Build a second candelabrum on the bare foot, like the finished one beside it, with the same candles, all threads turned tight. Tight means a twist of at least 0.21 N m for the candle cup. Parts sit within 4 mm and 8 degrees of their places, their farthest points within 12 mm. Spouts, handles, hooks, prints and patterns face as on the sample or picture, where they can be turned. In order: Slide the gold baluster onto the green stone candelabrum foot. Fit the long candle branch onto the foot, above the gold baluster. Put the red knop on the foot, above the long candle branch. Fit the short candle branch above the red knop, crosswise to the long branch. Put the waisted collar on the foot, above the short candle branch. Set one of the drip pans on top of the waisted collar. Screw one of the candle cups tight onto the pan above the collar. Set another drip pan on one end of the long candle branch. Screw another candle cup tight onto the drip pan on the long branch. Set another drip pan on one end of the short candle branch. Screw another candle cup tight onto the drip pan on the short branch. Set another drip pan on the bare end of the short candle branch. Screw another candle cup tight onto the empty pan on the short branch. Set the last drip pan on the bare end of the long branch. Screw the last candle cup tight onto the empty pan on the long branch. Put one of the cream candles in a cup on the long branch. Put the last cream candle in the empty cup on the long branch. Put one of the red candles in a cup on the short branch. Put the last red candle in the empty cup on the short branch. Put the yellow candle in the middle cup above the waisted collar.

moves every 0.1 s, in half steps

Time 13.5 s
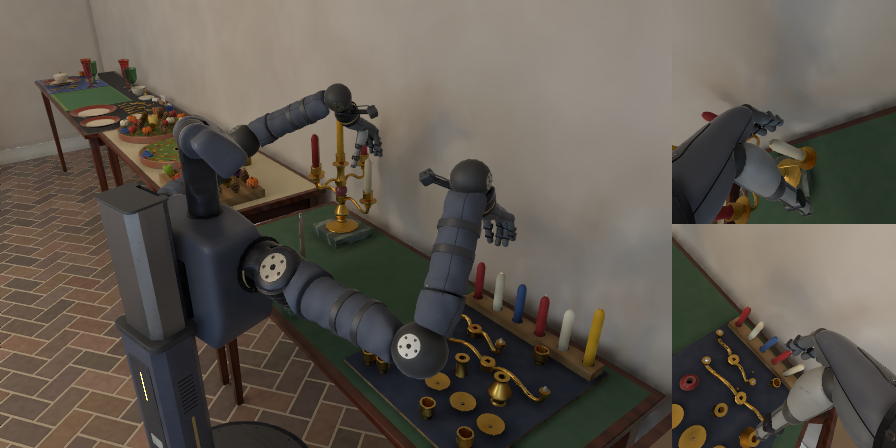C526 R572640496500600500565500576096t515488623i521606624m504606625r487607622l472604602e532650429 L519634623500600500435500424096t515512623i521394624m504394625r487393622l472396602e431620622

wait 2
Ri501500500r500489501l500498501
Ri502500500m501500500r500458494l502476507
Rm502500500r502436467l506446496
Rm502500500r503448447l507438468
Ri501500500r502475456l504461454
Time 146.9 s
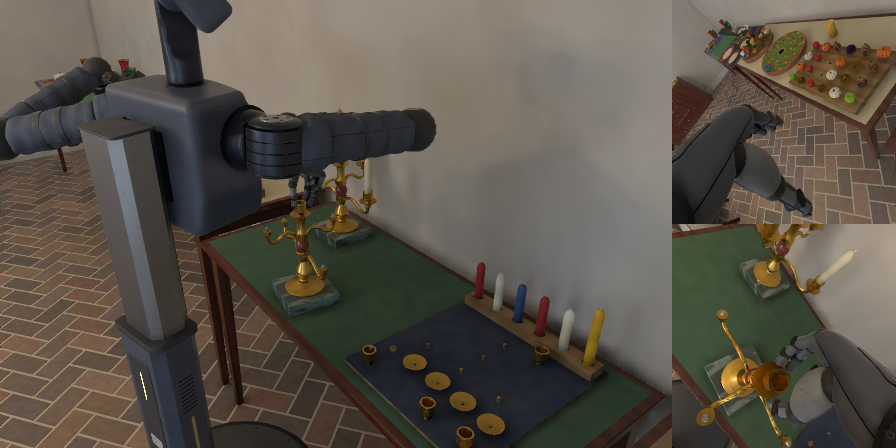C526 R473646575485597479556526579043t512517624i524575625m506576625r490541559l479540554e540585531 L340615641500600500519500402096t515512623i521394624m504394625r487393622l472396602e305592551

R530458480485490507500t503500500r500500504l500499503
R557470465478482514500r500501503l500500502
R579492451472476519500r500500502
R593520442473472521500r500500502l500500502
R593546437477470519500r500500502
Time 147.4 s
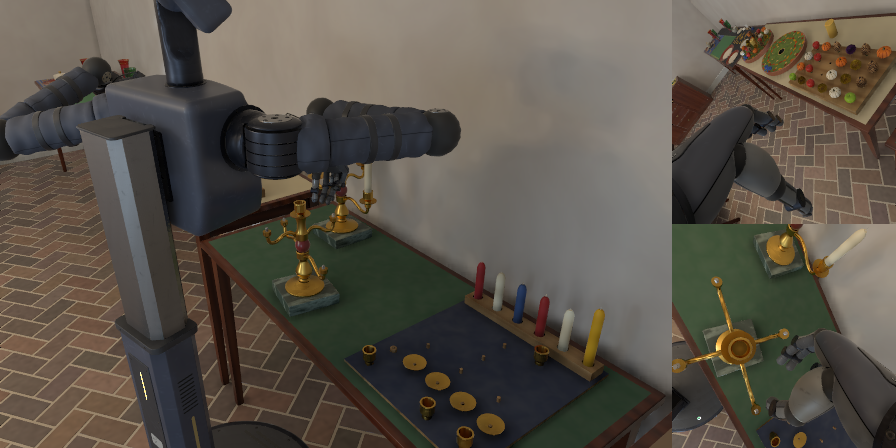C526 R489641564479587456537548579044t515517624i523576625m506577625r490540564l478540558e550583510 L340615641500600500519500402096t515512623i521394624m504394625r487393622l472396602e305592551

R588564433483472514500e520522394
R580574434488474510500e512518403
R573578435489476509500l501499501
R569582433492478506500
R566586433495480504500
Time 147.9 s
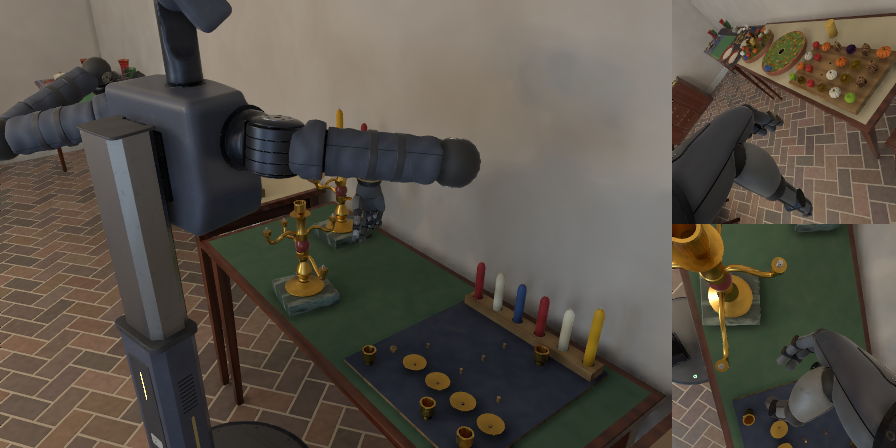C526 R511661546481579441513561578044t515517624i523576625m506577625r490540566l479539560e553589485 L340615641500600500519500402096t515512623i521394624m504394625r487393622l472396602e305592551

R562586431496482501500
R558586429496482498500
R557586428497482497500
R554588428497482497500
R550588426498484494500e491510468
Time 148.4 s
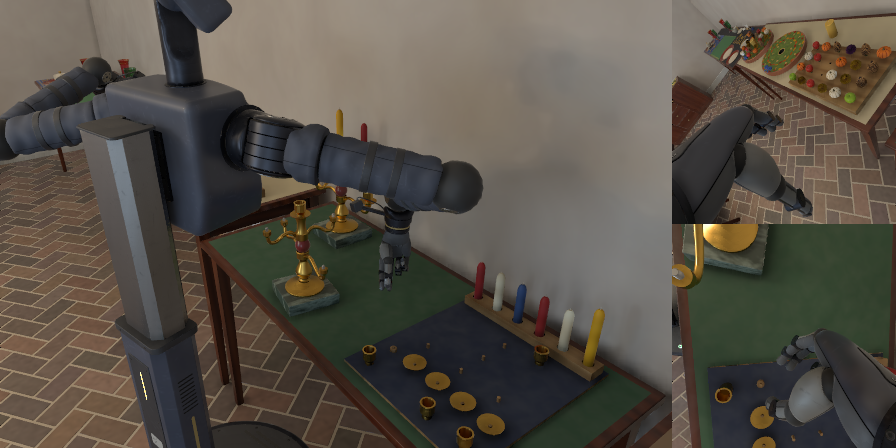C526 R528684527492577436500564577044t515517624i523576625m506577625r490540566l479539560e551595470 L340615641500600500519500402096t515512623i521394624m504394625r487393622l472396602e305592551

R547586426499484493500
R544580431501486492500
R533568440500490494500
R525552452502492496500
R515536469502494496500
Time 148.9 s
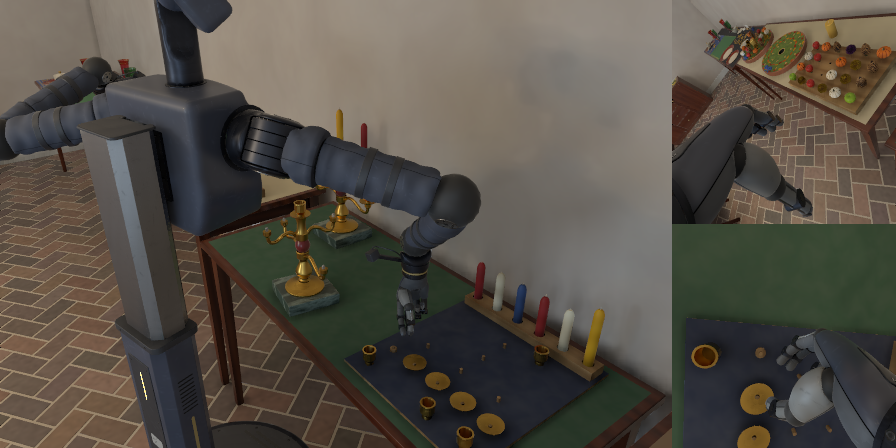C526 R539704510503576436495564576044t515517624i523576625m506577625r490540566l479539560e548598464 L340615641500600500519500402096t515512623i521394624m504394625r487393622l472396602e305592551

R507522481
hold
hold
hold
R500500500
R502502499t500505501i500496501m501495500
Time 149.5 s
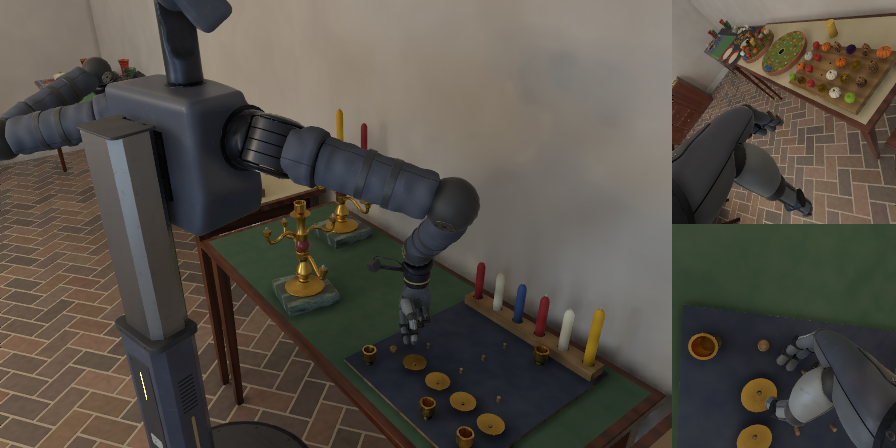C526 R540707507505577436494564577044t515517624i523576625m506577625r490540566l479539560e548599463 L340615641500600500519500402096t515512623i521394624m504394625r487393622l472396602e305592551

R502506493
R501512489t500504500i500496500m500495500
R500518484t500505500i500494500m500495500
R500520482t500505500i500494500m500495500
R500518482m500495500
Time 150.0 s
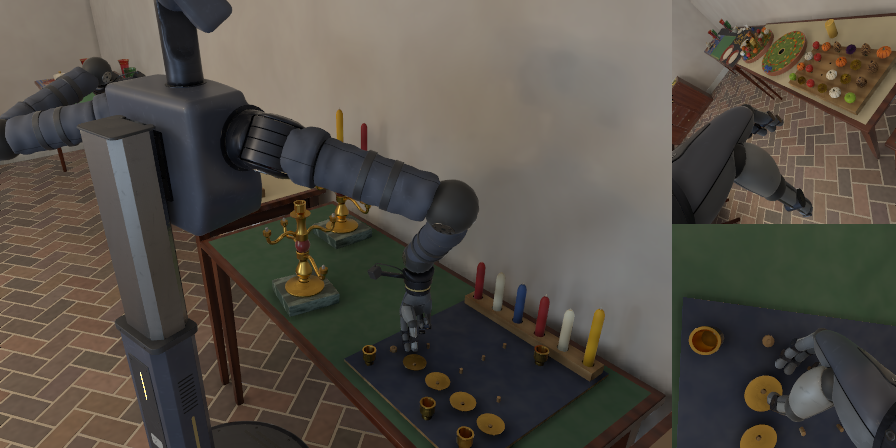C526 R540711504505577436494564577030t515524625i523569626m506569625r490540566l479539560e547600463 L340615641500600500519500402096t515512623i521394624m504394625r487393622l472396602e305592551

R501514486t500505500i500494500m500495500
R501510492t500505500i500494500m500495500
R500506494t500505500i500494500m500495500
Rt500505500i500494500m500495500
Rt500505500i500494500m500495500
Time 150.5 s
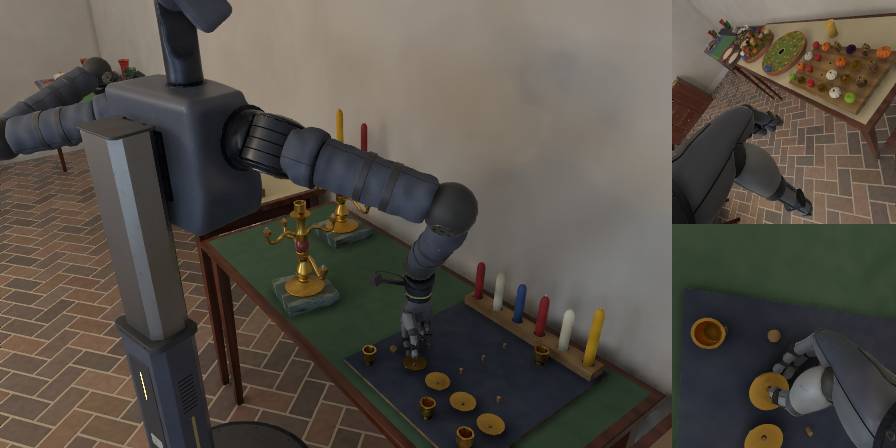C526 R541713502505577436494564577015t515531625i524560626m506561625r490540566l479539560e547601462 L340615641500600500519500402096t515512623i521394624m504394625r487393622l472396602e305592551

R500500500t500505500i500494500m500495500
Rt500505500i500493500m500494500
Rt500505500i500493500m500494500
Rt500506500i500495499m500494500
Rt500506500
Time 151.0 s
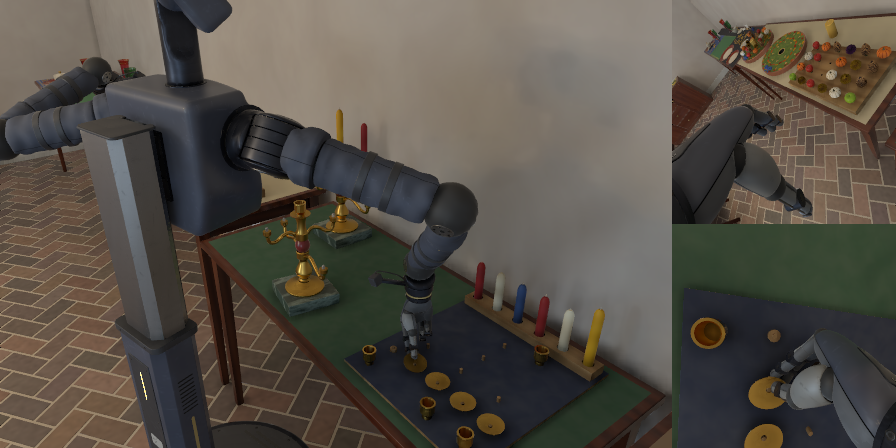C526 R541713502505577436494564577000t515538625i524551626m506553626r490540566l479539560e547601462 L340615641500600500519500402096t515512623i521394624m504394625r487393622l472396602e305592551

Rt500503499i500497499m500499499
Rt501508497i499497499m499497498r500500499l500501498
Rt501513495i499495499m499495497r500500497l501500497
Rt502514495
Ri499494498m500494497r500500497l501500497
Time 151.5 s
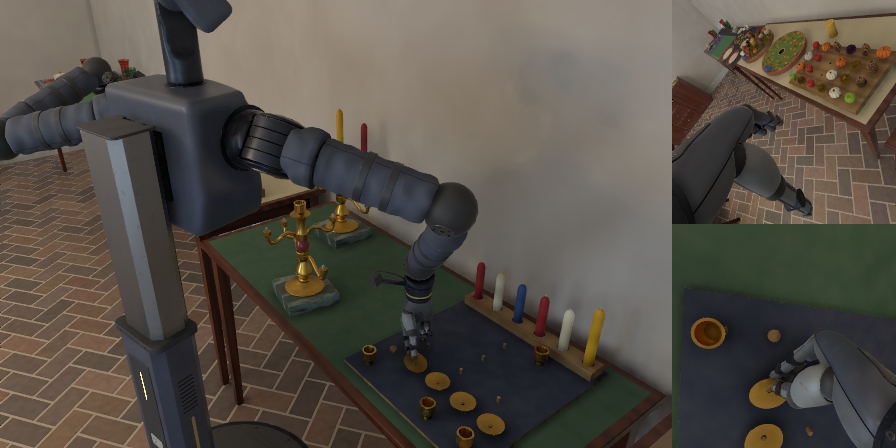C526 R541713502505577436494564576000t515539625i524550626m506552625r490540564l479539557e547601462 L340615641500600500519500402096t515512623i521394624m504394625r487393622l472396602e305592551

R500498500r500500497
R500488500i497492497l500500497
R498476504r500500497l500500498
R493462516497504500500
R488452532496508501500r500501497l500501498
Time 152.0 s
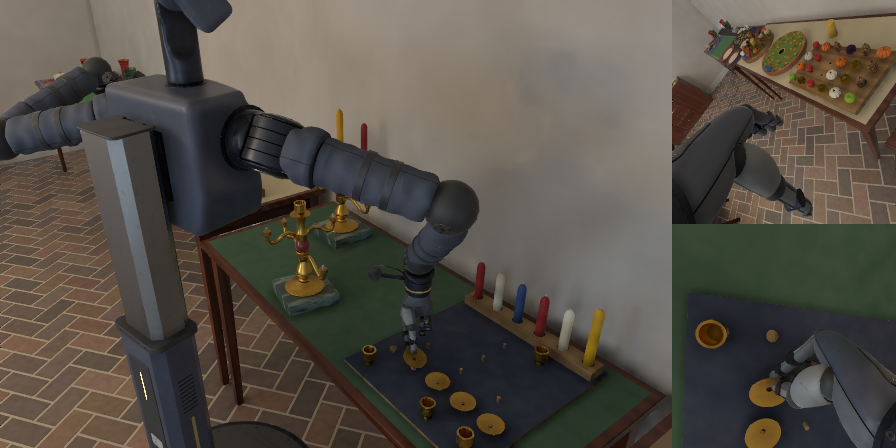C526 R540708503504576435495565576000t515539625i524550626m507552625r490540560l479539554e547599461 L340615641500600500519500402096t515512623i521394624m504394625r487393622l472396602e305592551

R479438555496514501500
R471430574493518501500e515488540
R468424585491520502500r499501498l500501499e518488555
R466422589490524503500
R464424591490526503500
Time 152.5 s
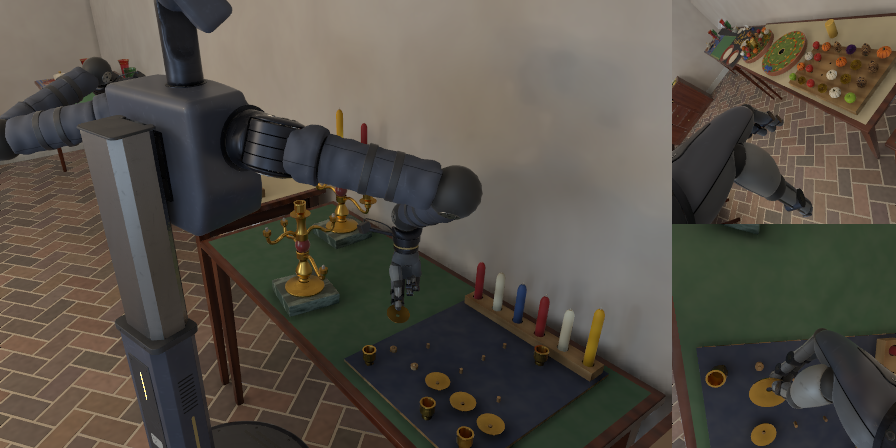C526 R532689522492572431507569572000t515539625i524550626m507552625r490542557l478541552e551596471 L340615641500600500519500402096t515512623i521394624m504394625r487393622l472396602e305592551

R463426592491526505500i498493497r500501499l500501499
R464426594490526506500
R464426594490528506500
R463428595491532508500e502484582
R461432596491532508500
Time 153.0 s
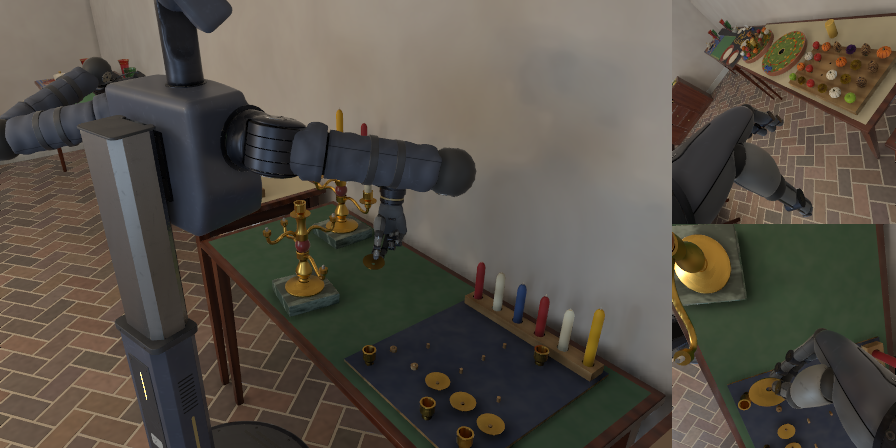C526 R520669547470565430521576562000t515540624i524550625m507552625r490542556l478542551e552594492 L340615641500600500519500402096t515512623i521394624m504394625r487393622l472396602e305592551

R461436596491534508500
R458438596492536509500
R457442597492536509500
R452450598492536509500e476490583
R444460598491536508500e471492583
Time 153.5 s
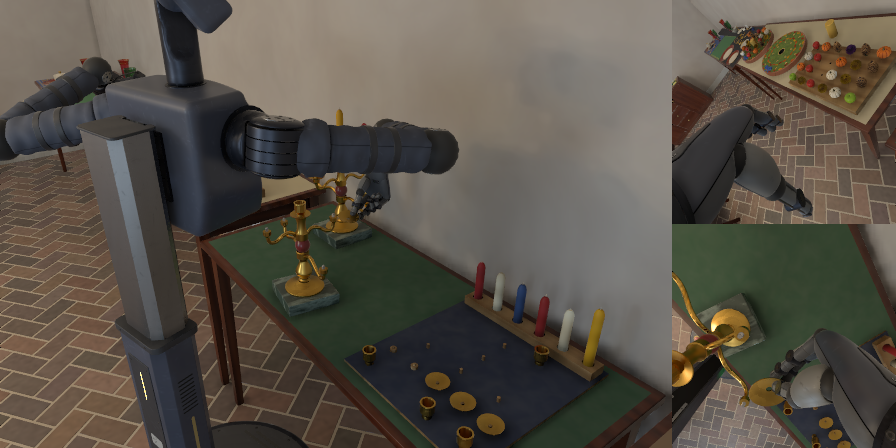C526 R507653574443556440533583546000t515540624i524550625m507552625r490542556l478542551e547591515 L340615641500600500519500402096t515512623i521394624m504394625r487393622l472396602e305592551

R435472597491538508500e465500579
R427492593492536506500e458512578
R421512586492534506500e455516570
R413532574494532505500
R411548565496528501500
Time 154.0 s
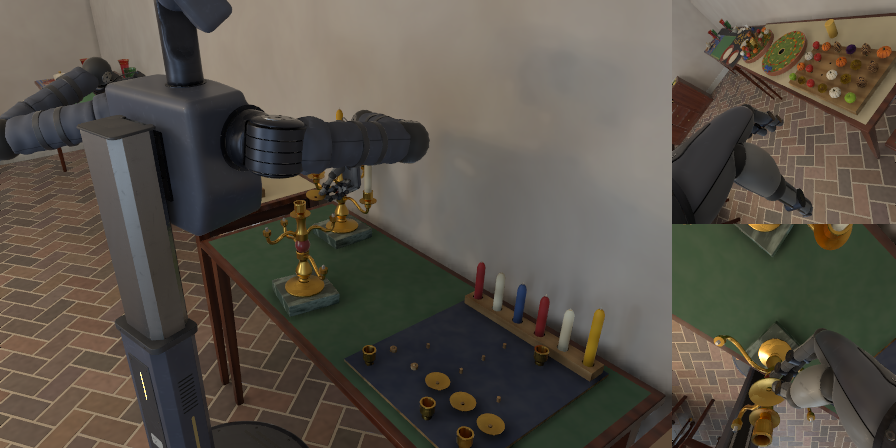C526 R486652599423548457540588527000t515540624i524550625m507552625r490542556l478542551e535594535 L340615641500600500519500402096t515512623i521394624m504394625r487393622l472396602e305592551

R413558555494524500500
R420560547494522500500
R433558536497518500500
R451550526499512498500
R472536513
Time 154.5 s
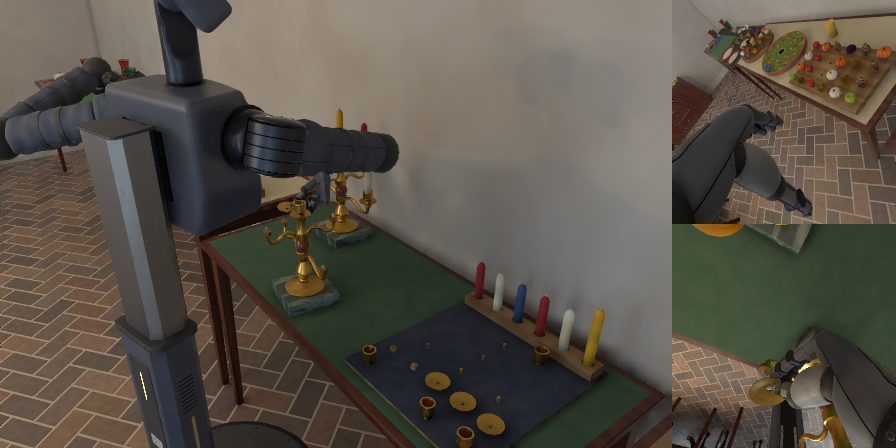C526 R466667611417547469544588516000t515540624i524550625m507552625r490542556l478542551e521604546 L340615642500600500519500402096t515512623i521394624m504394625r487393622l472396602e305592551

R488524505500504500500
R496512501
hold
hold
Rt503513495r500501500
